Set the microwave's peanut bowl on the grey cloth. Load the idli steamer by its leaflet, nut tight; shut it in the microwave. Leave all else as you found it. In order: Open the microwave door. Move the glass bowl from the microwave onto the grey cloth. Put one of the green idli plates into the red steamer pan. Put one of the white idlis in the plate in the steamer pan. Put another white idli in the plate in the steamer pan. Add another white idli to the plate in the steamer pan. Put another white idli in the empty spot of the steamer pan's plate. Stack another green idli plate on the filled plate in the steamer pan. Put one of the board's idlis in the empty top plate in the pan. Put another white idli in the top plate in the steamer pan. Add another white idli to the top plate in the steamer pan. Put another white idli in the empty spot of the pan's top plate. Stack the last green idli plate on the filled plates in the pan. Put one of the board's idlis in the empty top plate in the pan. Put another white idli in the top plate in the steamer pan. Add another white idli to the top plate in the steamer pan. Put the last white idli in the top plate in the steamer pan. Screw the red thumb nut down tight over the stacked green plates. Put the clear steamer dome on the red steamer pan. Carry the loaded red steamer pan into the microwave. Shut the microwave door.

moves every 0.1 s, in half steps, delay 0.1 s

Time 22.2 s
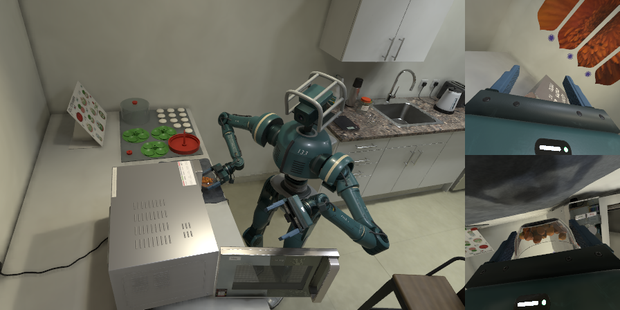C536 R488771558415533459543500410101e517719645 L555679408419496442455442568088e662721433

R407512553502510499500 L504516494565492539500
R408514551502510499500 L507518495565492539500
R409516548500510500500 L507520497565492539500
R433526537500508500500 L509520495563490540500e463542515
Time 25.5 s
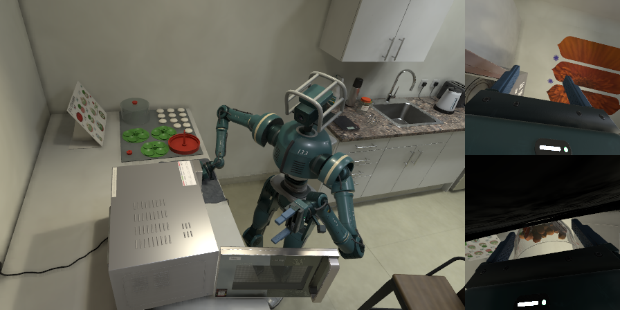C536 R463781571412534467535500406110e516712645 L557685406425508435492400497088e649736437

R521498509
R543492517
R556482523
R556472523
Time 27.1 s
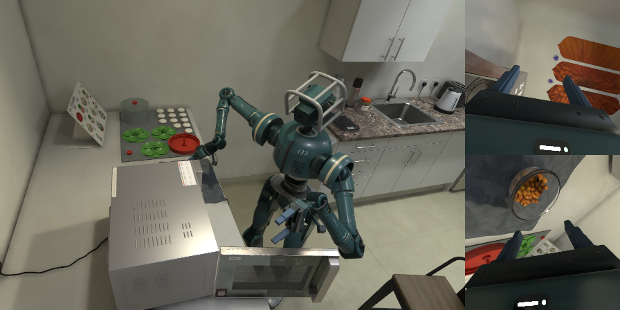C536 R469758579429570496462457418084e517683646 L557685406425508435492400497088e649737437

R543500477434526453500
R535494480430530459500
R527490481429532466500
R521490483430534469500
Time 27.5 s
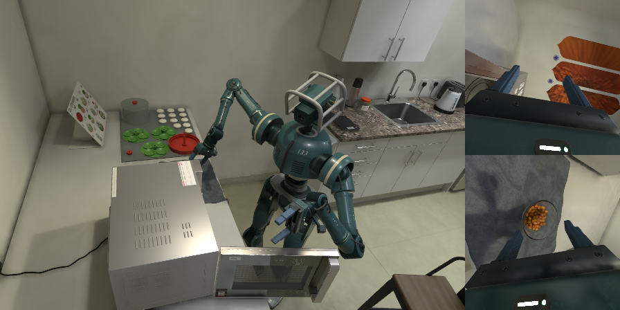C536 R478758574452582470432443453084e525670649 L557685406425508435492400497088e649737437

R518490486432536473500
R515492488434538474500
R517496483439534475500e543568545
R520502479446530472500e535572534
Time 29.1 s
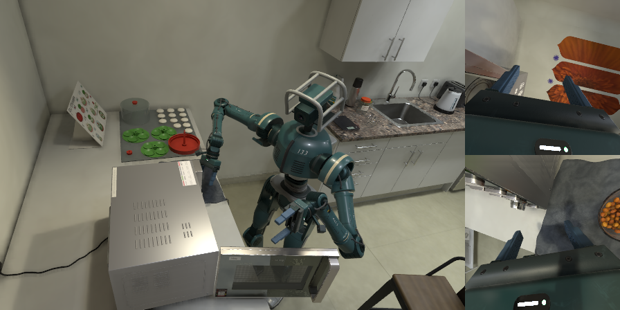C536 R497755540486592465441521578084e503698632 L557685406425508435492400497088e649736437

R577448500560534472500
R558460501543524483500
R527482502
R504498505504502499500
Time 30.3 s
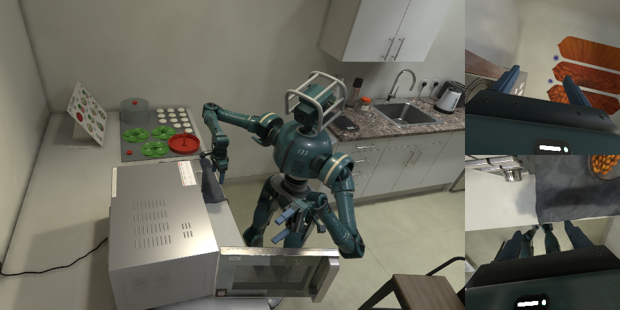C536 R510746540500600500459500591084e494694613 L557685406425508435492400497088e649736437

hold
B500499500
B499497500
B499494499
B499491498
B498488498
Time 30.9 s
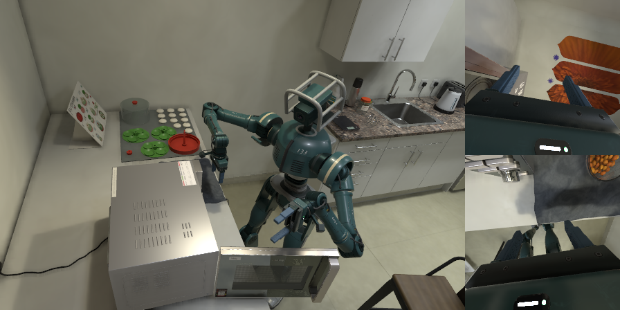C536 R509746541500600500460500592084e493694614 L556685408424508435492400497088e648736438

B497485498
B497483498
B497480497
B496478497
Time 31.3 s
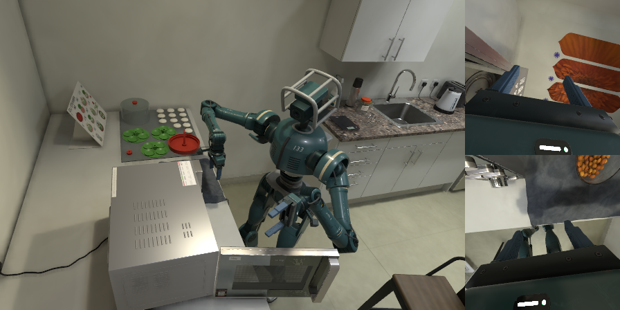C536 R506746548500600500460500592084e491694620 L552685414424508436492400497088e644736443

B495475496
B495473496
B495471496
B495470495
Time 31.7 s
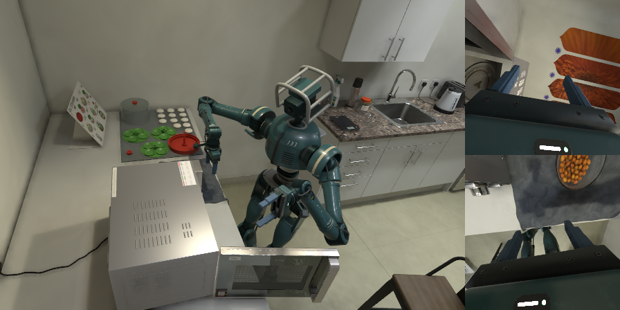C536 R500746558500600500461500592084e486694630 L544685424423508436492400497088e638736452

B494468495
B494466495
B493464495
B493462494
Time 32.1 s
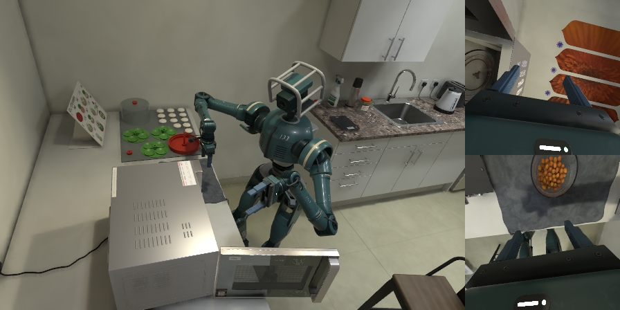C536 R492746574500600500463500593084e478694648 L534685439422508438492400497088e626736467

B493461494
B493461494
B493461494
R500500500 B493460494
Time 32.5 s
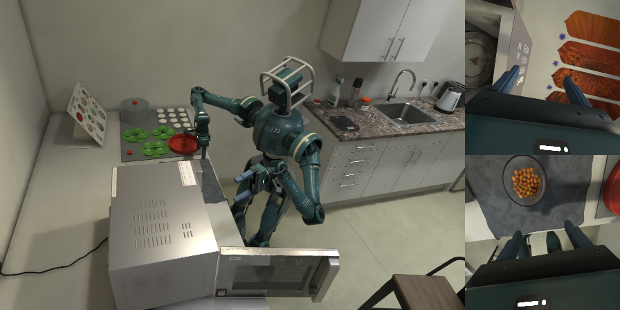C536 R483746591500600500465500593084e471694665 L523685455421508439492400497088e616736481

B493459494
B493459494
B492459494
B492460494
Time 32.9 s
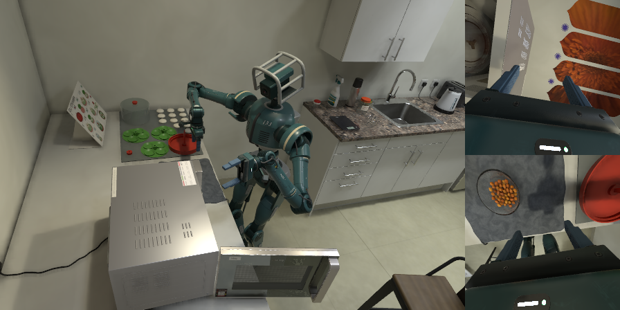C536 R475746606500600500466500594084e465694678 L513685470420508440492400497088e608736492

B493461494
B493461494
B493462495
B493463495
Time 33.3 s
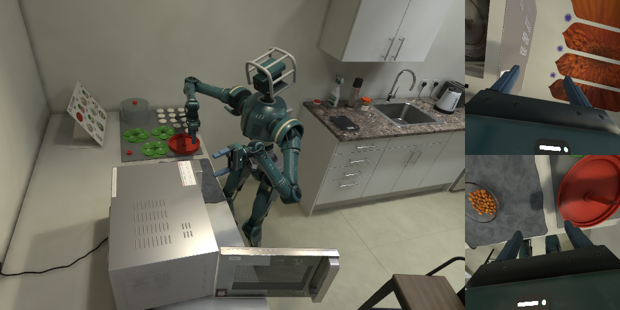C536 R468746623500600500468500595084e459694696 L503685486419508442492400497088e598736507

B494465495
B494466495
B494468495
B495469495
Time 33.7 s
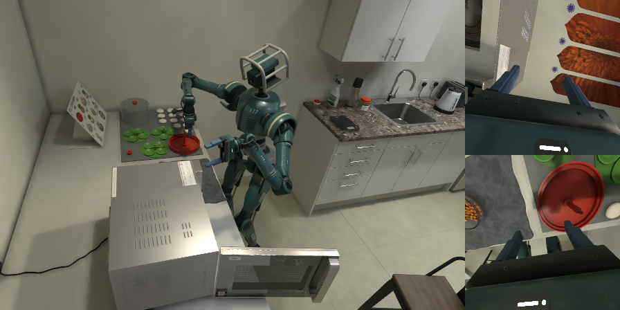C536 R461746639500600500469500595084e453694711 L494685501418508443492400497088e589736521

B495472495
B495474496
B496476497
B496478497
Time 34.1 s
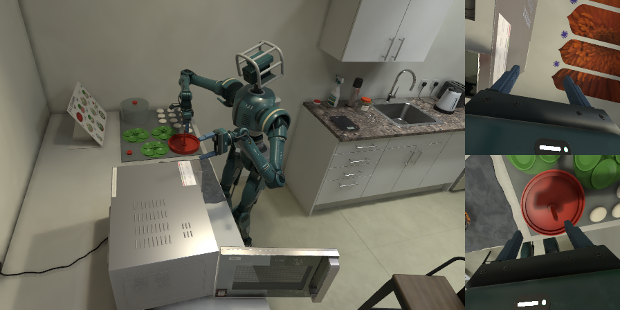C536 R455746652500600500470500596084e447694727 L486685514418508444492400498088e581736534

B497481497
B497484497
B498486498
B498489499
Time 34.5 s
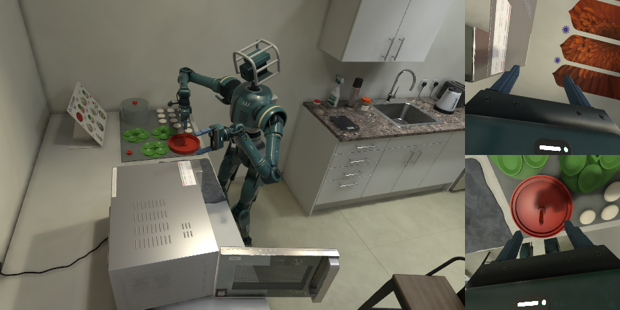C536 R452746659500600500471500596084e445694733 L482685521417508445491400498088e578736539

B498492499
B499495499
hold
hold
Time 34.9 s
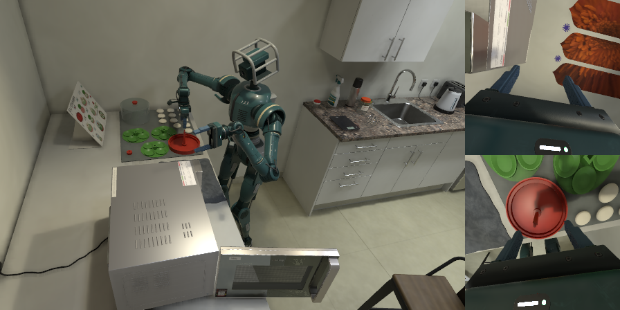C536 R451746662500600500471500596084e444694737 L481685524417508445492400498088e576736543

hold
hold
hold
hold
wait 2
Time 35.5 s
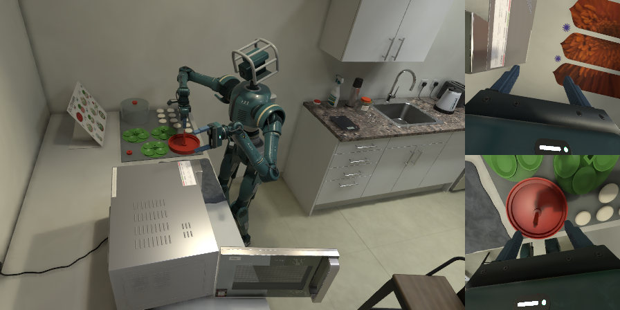C536 R451746662500600500471500596084e444694737 L481685523417508445492400498088e576736543

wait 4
R462500479500500500472
R425500456
R408502446
R406502446500498500500
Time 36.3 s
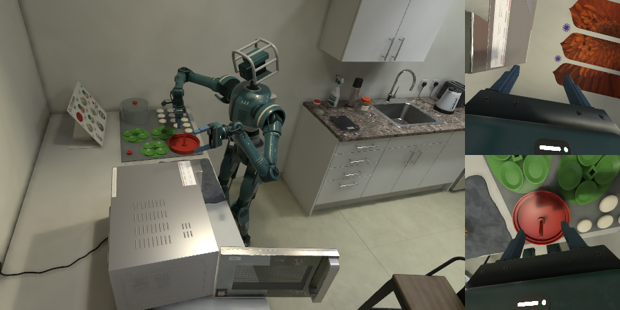C536 R441746656500600500471500596067e442694733 L481685523417508445491400498088e576736543

R406502446e484498442
R408502446e486492437
R409512448501498502500
R415526452
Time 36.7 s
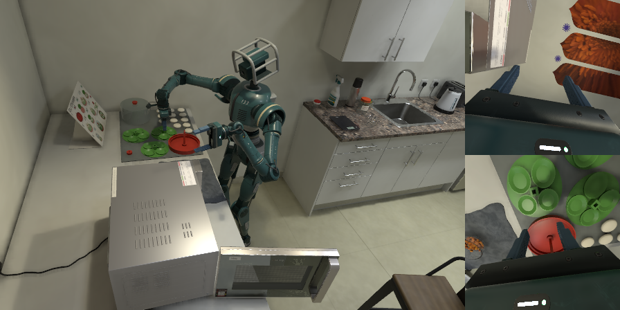C536 R419747644501600500470500595056e438694716 L481685523417508445491400498088e576736543

R439558464
R464580480
R484560493
R495522498
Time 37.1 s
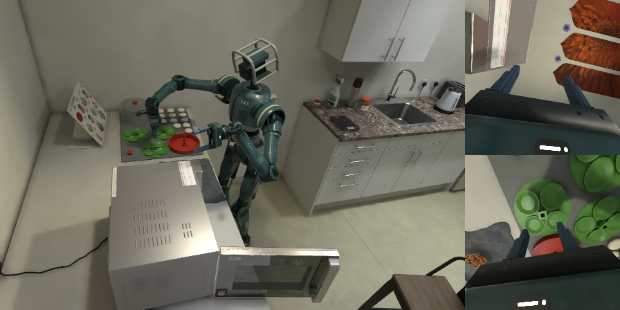C536 R410759639501600501470500595056e437699709 L481685523417508445491400498088e576736543

hold
hold
hold
hold
hold
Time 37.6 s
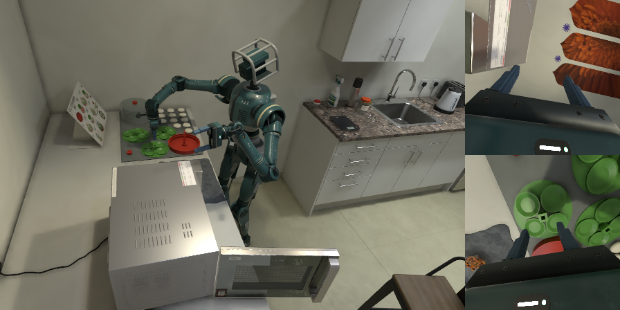C536 R409760639500600500470500595056e437700708 L481685523417508445492400498088e576736543

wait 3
R501532504500500500488
R501566504500502500500
R501580504e502530495
R500570500e502522495
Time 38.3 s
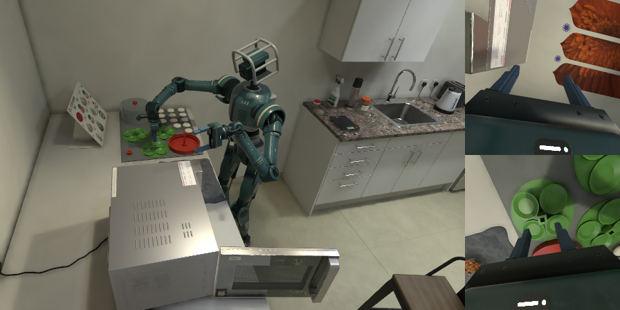C536 R410766640500600500471500596044e437703708 L481685523417508445492400498088e576736543

R500554500
R500540500
R500520500
hold
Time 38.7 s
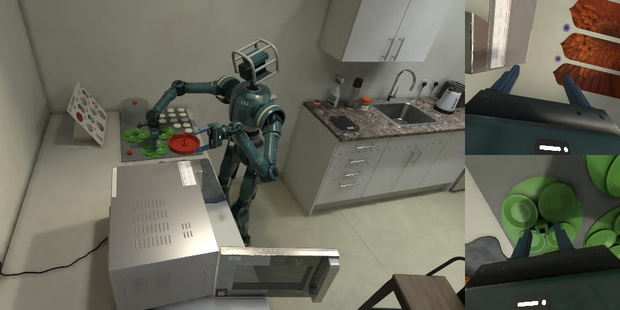C536 R409779640500600500471500596044e438708707 L481685523417508445491400498088e575737543

hold
R500500500500500500466
hold
hold
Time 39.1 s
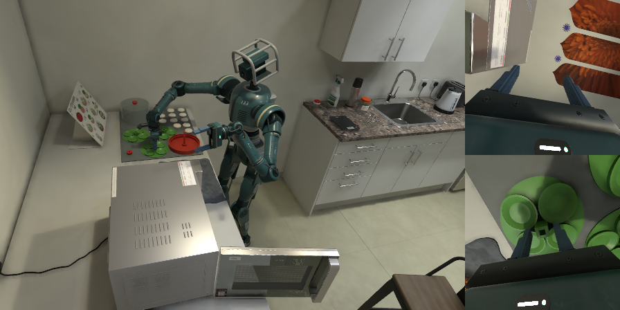C536 R410780640500600500471500596040e438708707 L481685523417508445492400498088e575737543

hold
hold
hold
R500492500
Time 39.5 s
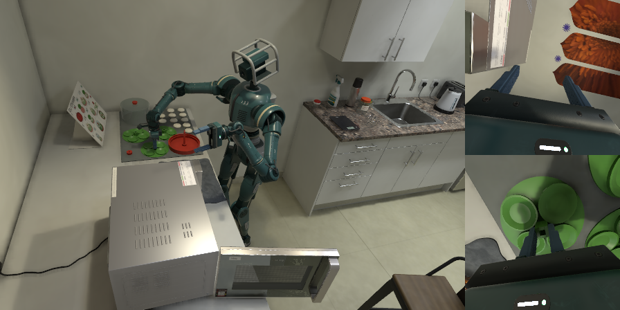C536 R409780640500600500471500596023e438708707 L481685523417508445492400498088e575737543

R500456500
R499414498
R499390498
R501390502e498450511
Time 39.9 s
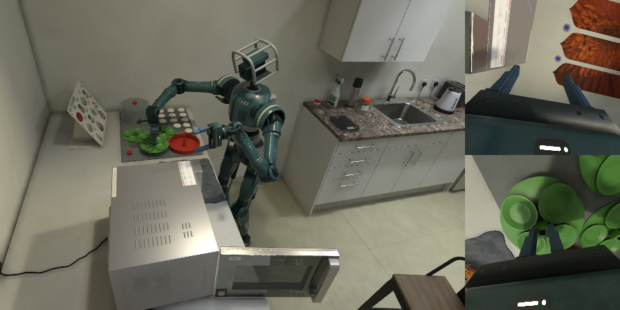C536 R410768639500600500471500596023e437705708 L480685523417508445492400498088e575737543

R514398508e501452519
R534410515e503464529
R562444527e505480545
R587476537e508488553
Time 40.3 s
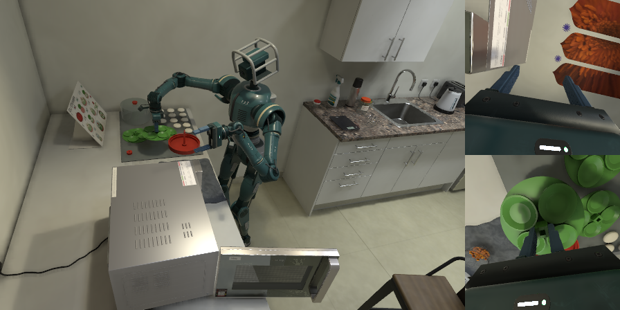C536 R414747642499600500471500596023e437695712 L480685523417508445492400498088e576736543

R598494543499500498500e510496558
R600498542e511502556
R600498542e512496547
R600504542501500497500
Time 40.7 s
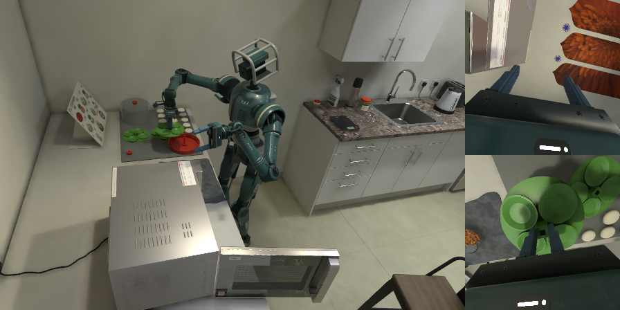C536 R435746650499600499471500596023e440694724 L480685524417508445492400498088e576736543

R590506538
R575510533
R547508520
hold
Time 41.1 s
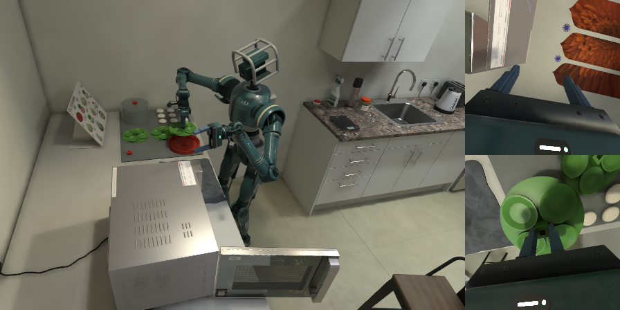C536 R453747658500600500471500596023e442694731 L481685523417508445491400498088e575736543

hold
hold
hold
hold
R500502500
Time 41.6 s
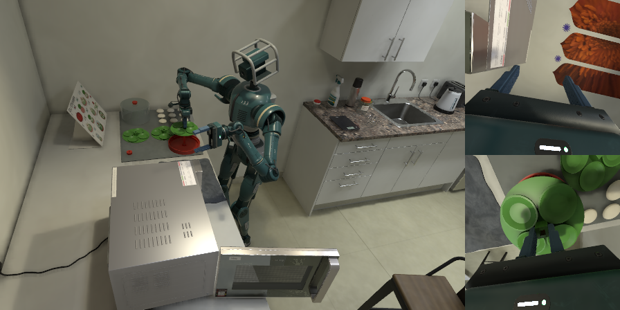C536 R453747658500600500471500596023e442695732 L481685523417508445492400498088e575736543

R502506499
R502510499
R502512499
R500512500
